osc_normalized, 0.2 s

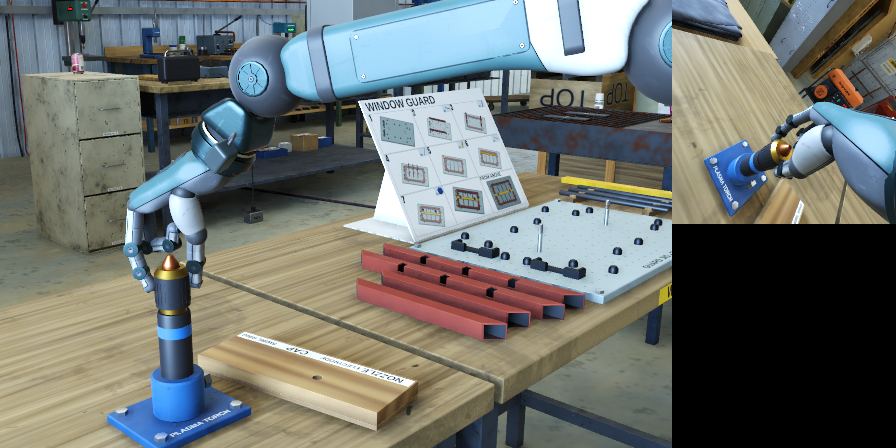R 693 216 163, 0 0 -100, 95 31 0, 12, tips 2 26 125, 29 62 125, 6 45 69. Camera 79 703 420, 61 -75 -25, -78 -63 0

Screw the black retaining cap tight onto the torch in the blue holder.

[0.000, 0.000, 0.000, 0.000, 0.000, 0.000, 1.00, 0.017, -0.001, -0.003, -0.018, 0.007, 0.000, 0.000, 0.000, 0.000]
